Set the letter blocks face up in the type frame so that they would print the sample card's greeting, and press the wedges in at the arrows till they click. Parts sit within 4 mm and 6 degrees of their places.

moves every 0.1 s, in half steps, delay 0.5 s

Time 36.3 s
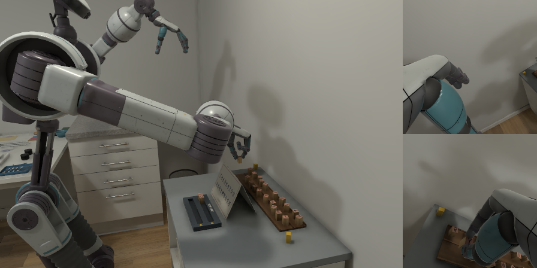C517 R537614563504600501600496509002t521542653i524574655m509554582e502557442 L462506639499600499402499479119t521514652i530370654m506370654e347513672

R409584372497496505500e440532371
R415604380499494506500e430534377
R423616392e427536391
R441602418e439528420
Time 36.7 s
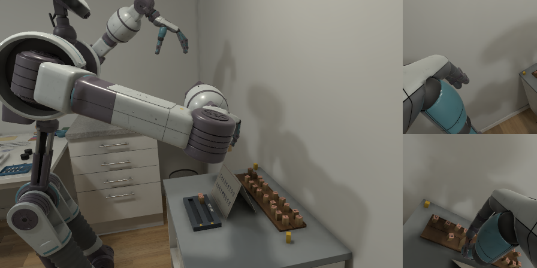C517 R520599540504600501599496512002t521542653i524574655m509555580e499553417 L461506639499600499402499479119t521514652i530370654m506370654e347513672

R462578450498498501500
R483548477
R496524493
R500506500500500502500
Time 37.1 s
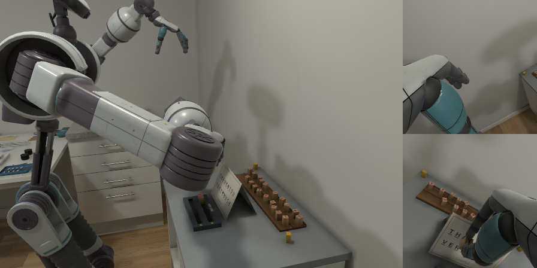C517 R502616515501600501599499516003t521542653i524574655m509556579e485560392 L461507639499600499402499479119t521514652i530370654m506370654e347513672

hold
hold
R500504500t503512497
R500508500500502498500
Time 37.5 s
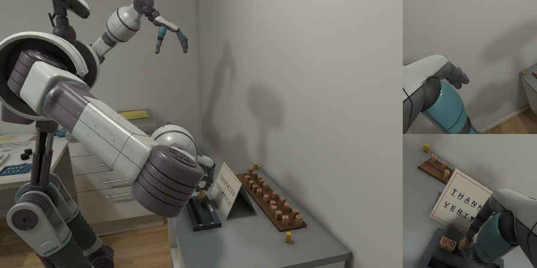C517 R495630505501600500599499517003t521542653i524574655m509556579e479564386 L461506639499600500402499478119t521514652i530370654m506370654e347513672

R500514500501502496500
R500518500
R500522502
R499524504
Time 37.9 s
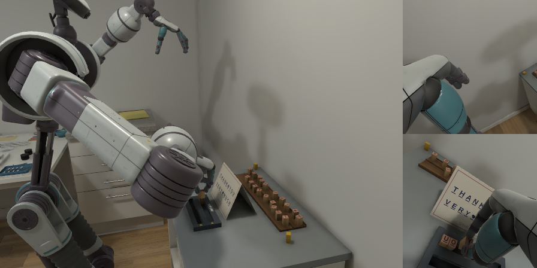C517 R495631505500600500599500517003t521542653i524574655m509556579e479564386 L461506639499600500402499479119t521514652i530370654m506370654e347513672

R499524504
R499522504t501509498i501492498
R500516502t500503499i500497499e501504504
R500510500t500499500i500501500e503500503
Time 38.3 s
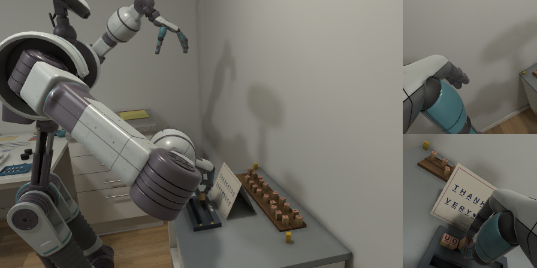C517 R495634506502600500599498516003t522542653i524574655m509556579e478566386 L461506639499600500402499479119t521514652i530370654m506370654e347513672

R500504500e502500500
R500502500i500501500
Rt501499500
Rt501497500i500503500
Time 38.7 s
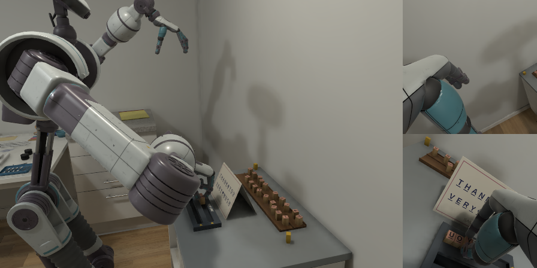C517 R495638506502600500599498516003t522542653i524574655m509556579e477568387 L461506639499600500402499479119t521514652i530370654m506370654e347513672

Rt501495500i500504500
R500494500t500496500i500503500m500500502
R500470500t499498500m500499507
R503438503i499500500m500500507e513474499
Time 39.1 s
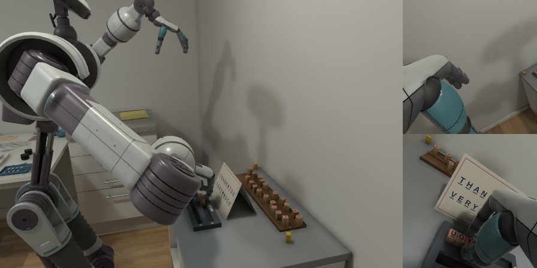C517 R495639506502600500599498516006t521540654i524576655m509556579e478568387 L461506639499600500402499479119t521514652i530370654m506370654e347513672

R512400509500502500500m500500507e525458506
R528374519500504500500m500500503e539448519
R556364542500508500500t500501500m500500503e555446546
R586374563498510500500m499500503e563450572
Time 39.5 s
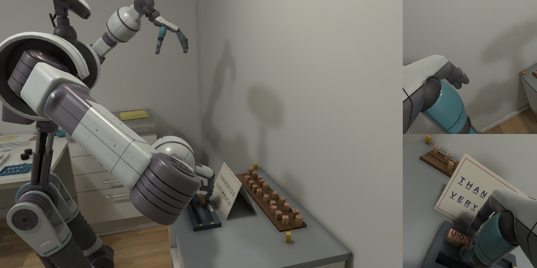C517 R495638506502600500599498516012t522536654i524580655m509556580e478567387 L461506639499600500402499479119t521514652i530370654m506370654e347513672

R609408579498512500500e563462591
R618450585498514500500m500500503e555478597
R621494588500516500500m500500502e544498601
R624526586500516498500m500500502e532512600
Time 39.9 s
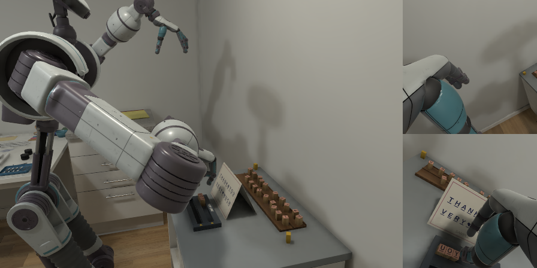C517 R499617509502600501599498514012t521535654i523580655m509555588e485558391 L461506639499600500402499478119t521514652i530370654m506370654e347513672

R622568586501514496500e522528602
R616598583501514496500e511540603
R606614574501512496500e502546599
R586612561501510494500e494544587
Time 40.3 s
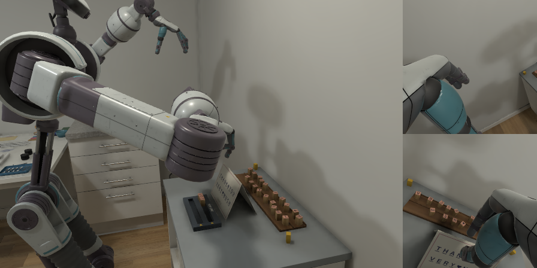C517 R522601525502600500600498504011t522536654i523580655m509555591e497552410 L462507639499600500402499478119t521514652i530370654m506370654e347512672

R554592539501506494500e492538560
R526564519501504494500e491528531
R509534504
R502514499503500497500
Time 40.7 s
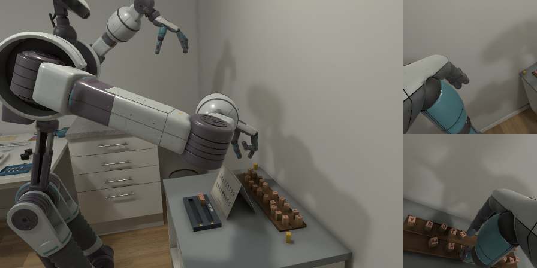C517 R547615543501600499600499494011t522536654i523580655m508555592e500559432 L461506639499600500402499478119t521514652i530370654m506370654e347512672

hold
hold
hold
hold
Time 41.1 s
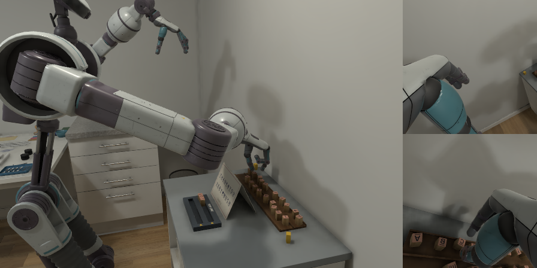C517 R557632550502600499599497489011t522536654i523580655m508555592e499564442 L462506639499600500402499479119t521514652i530370654m506370654e347513672

hold
hold
R504502499
R509506498
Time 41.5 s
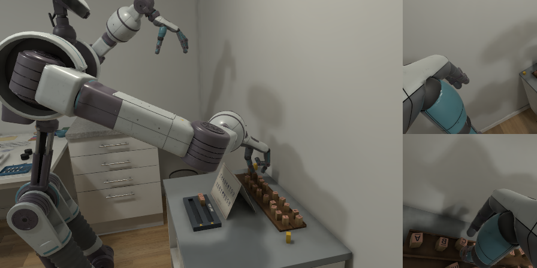C517 R557632550503600500599497489011t522536654i523580655m508555592e499565441 L461506639499600500402499479119t521514652i530370654m506370654e347513672

R511512498
R510518500500498500500
R506524501
R502524500t500503500i500498500
R500520500t500506500i501495500
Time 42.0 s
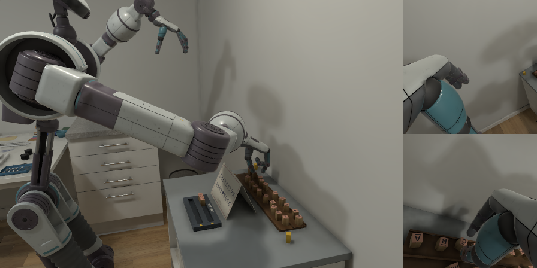C517 R558633550504600500599496489011t522536654i523580655m508555592e499565441 L461506639499600500402499479119t521514652i530370654m506370654e347513672

R500512500
R500508500t500506500i501495500
Rt500501499i500499499
Rt500505498i500494498m500499499
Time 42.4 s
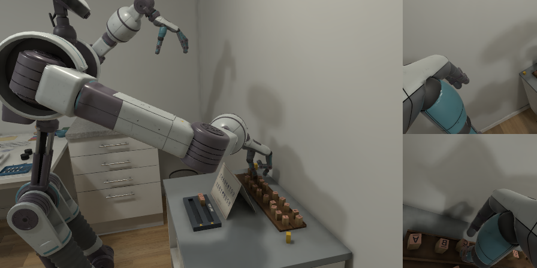C517 R559637550503600499599497490011t522536654i523580655m508555592e498567442 L461506639499600500402499479119t521514652i530370654m506370654e347513672

Rt501510497i501490497m500499496
R500496500t501512497i502488497
R500474500t501512497m500500496e509484496
R500444500m500500496e514472493
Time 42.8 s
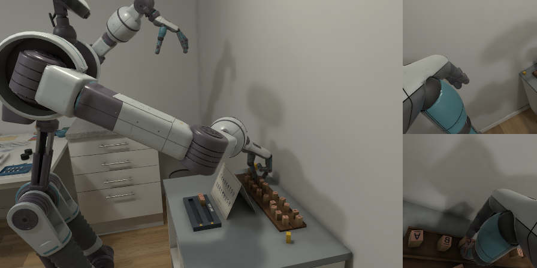C517 R560639550504600500599496490004t522541654i524576655m508555592e498568442 L461506639499600500402499479119t521514652i530370654m506370654e347513672

R496404499m500500496e518456486
R487376493m500500496e520446478
R462362477500496502500e518442457
R433366460500492502500m500500496e512448439
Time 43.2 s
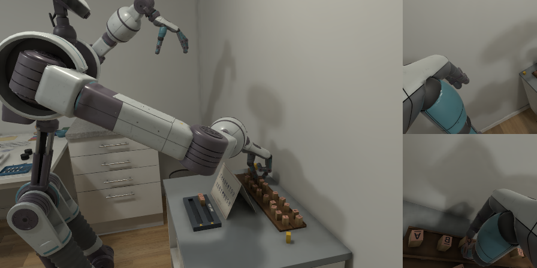C517 R559639550503600500599497490002t521542653i524575655m508554589e498567442 L462506639499600500402499479119t521514652i530370654m506370654e347513672

R403394442500490502500e500460422
R383426430499488504500m500500496e489476413
R370466423499488504500e480492411
R366492422499488504500t502512497m500501498e473504414
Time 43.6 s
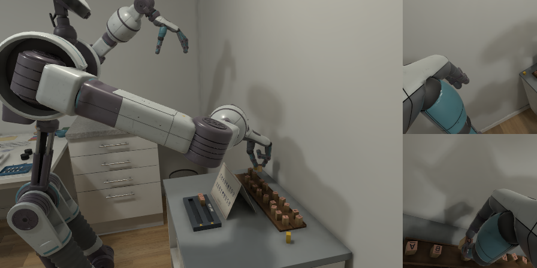C517 R557618549504600500599496490002t521542653i524575655m509554584e502557436 L461506639499600499402499479119t521514652i530370654m506370654e347513672

R366516424497486505500e468512417
R368536422497486505500e461520419
R368568422499488506500e451534419
R370594424499488504500e442546421
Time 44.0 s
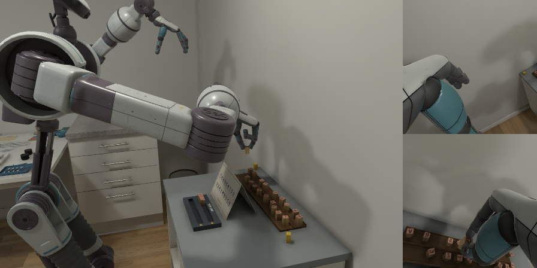C517 R537597537504600501600496498002t521542653i524575655m509554580e500551418 L461506639499600499402499479119t521514652i530370654m506370654e347513672

R384612434499488504500e440552433
R407612448499490504500e445548446
R442592466e459536466
R469566483e475524482
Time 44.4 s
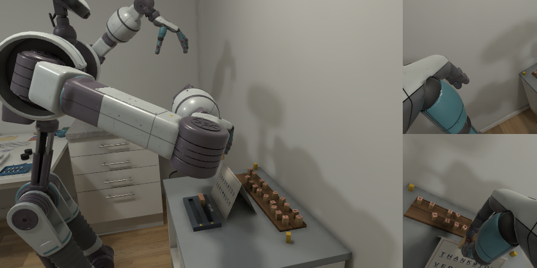C517 R509602521503600501600497508002t521542653i524575655m509555579e491556400 L461506639499600499402499479119t521514652i530370654m506370654e347513672

R489534493500498502500e489512493
Re497504497
hold
R500500500
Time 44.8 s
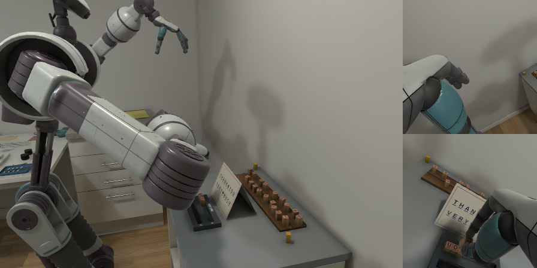C517 R487624508502600501599498515002t521542653i524575655m509555579e480565389 L461506639499600499402499479119t521514652i530370654m506370654e347513672

hold
R500504500
R502508500499502498500
R500516500499502496500
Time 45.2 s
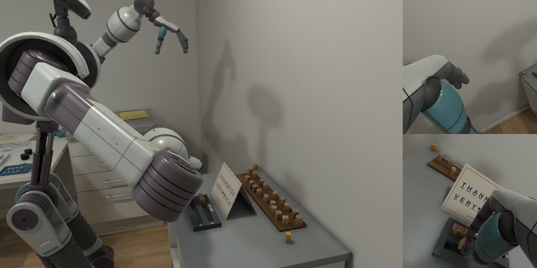C517 R485630507501600501599499516002t521542653i524575655m509555579e479567388 L462506639499600499402499479119t521514652i530370654m506370654e347513672

R498520500
R500524500
R500526500
R500526500500500498500
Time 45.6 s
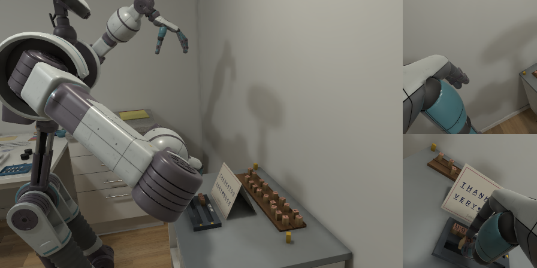C517 R485631507501600501599499516002t521542653i524575655m509555579e479568388 L461506639499600500402499479119t521514652i530370654m506370654e347513672

R500522500t502508497i501491497e497504503
R498516500t500503499i500497499
R500510500t500499500i500501500
R498506500
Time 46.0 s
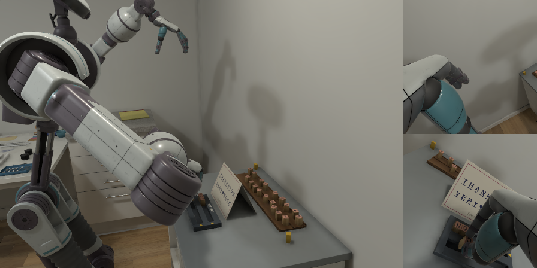C517 R485634507503600500599497515002t521542653i524575655m509555579e478570389 L461506639499600500402499479119t521514652i530370654m506370654e347513672

R498500500t500499500i500501500
Ri500501500
Rt500497500i500503500
Rt500495500i499505500m500499503
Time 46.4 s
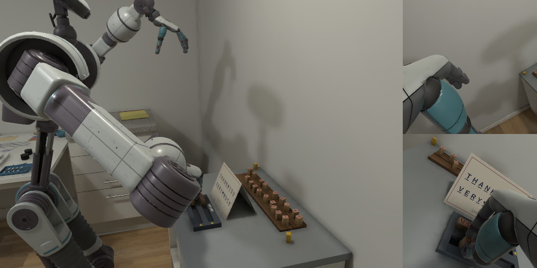C517 R485639507504600501599496515003t521542653i524575655m509555579e477571389 L461506639499600500402499478119t521514652i530370654m506370654e347513672

Ri499503500m500500505
Rt500498500i499501500m500500507
Ri500499500m500500505
Rm500497506
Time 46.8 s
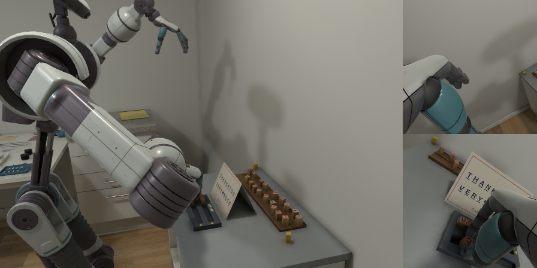C517 R484640507504600501599496515006t521540653i524578655m509555579e477571389 L461506639499600500402499479119t521514652i530370654m506370654e347513672

Rm500498505
R500498500m500499504
Rm500501503
hold
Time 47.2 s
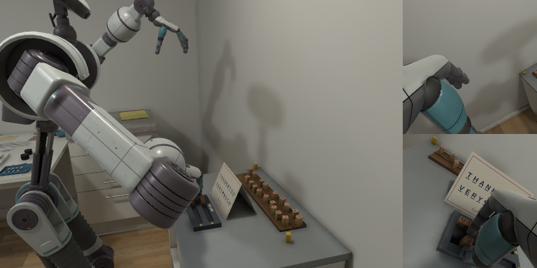C517 R484640507504600501599496515012t521536653i523581655m509555584e477571389 L461506639499600500402499479119t521514652i530370654m506370654e347513672

Rm500501502
R500486500m500501502
R500460500
R506422499e518468500
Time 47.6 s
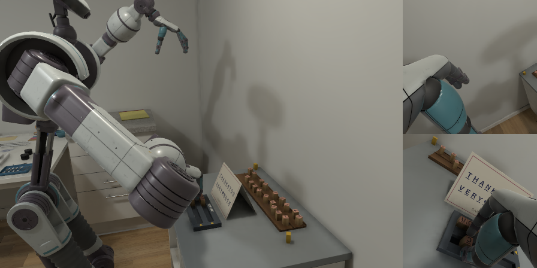C517 R484639507504600501599496515010t521536653i523581655m509553590e477571389 L461506639499600500402499479119t521514652i530370654m506370654e347513672

R514388501500502500500e530450503
R538368503e536436504
R568364506498504501500e538426505
R599386509498504501500e534428504
